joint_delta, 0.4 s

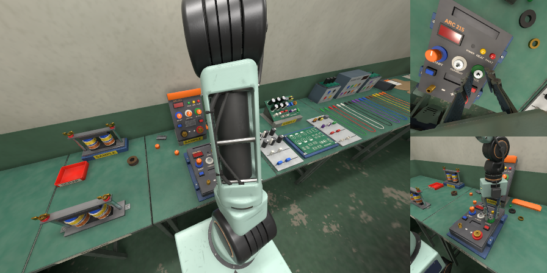R joints -7 21 -32 129 19 35 101, 369 -131 94, -1 0 -100, 64 -77 -1, 34. Torso joints 323. Base. Camera -5 105 681, 64 -26 -72, -37 -93 0

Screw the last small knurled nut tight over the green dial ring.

R606484619497425494059500 B500500500
